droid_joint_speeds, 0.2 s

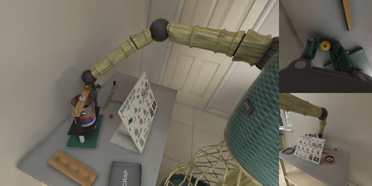R joints 89 22 47 63 -69 -51 -21, 900 -204 24, 1 0 -100, -82 57 -1, 42. Torso joints 794. Base. Camera 488 408 720, 12 -78 -61, -96 -26 14

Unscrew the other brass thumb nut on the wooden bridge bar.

[0.15, 0.02, -0.06, 0.14, 0.05, -0.02, 0.31, 0.62, 0.000, 0.000, 0.000, 0.00]
